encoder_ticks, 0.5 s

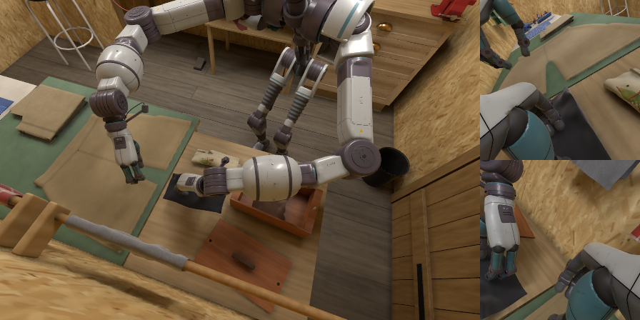R joints 107 44 -77 84 89 -48 -12, 887 -145 934, 9 10 -99, 66 73 14, 36, tips 21 29 153, 30 86 154, 6 86 154. L joints 100 35 -78 86 88 -54 -23, 804 29 821, -2 0 -100, -38 93 0, 46, tips 21 -25 153, 30 -91 155, 6 -91 154. Torso joints 397. Camera 974 356 1690, -40 -27 -88, -59 81 2
3268,2548,1168,3008,3057,1497,1916,36,21,29,153,30,86,154,6,86,154,3188,2445,1156,3022,3054,1431,1782,46,21,-25,153,30,-91,155,6,-91,154,397

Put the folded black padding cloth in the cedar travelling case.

3268,2547,1168,3007,3058,1497,1915,37,21,29,153,29,87,154,6,86,154,3185,2444,1156,3019,3053,1432,1781,37,21,-30,153,30,-86,154,6,-88,154,397
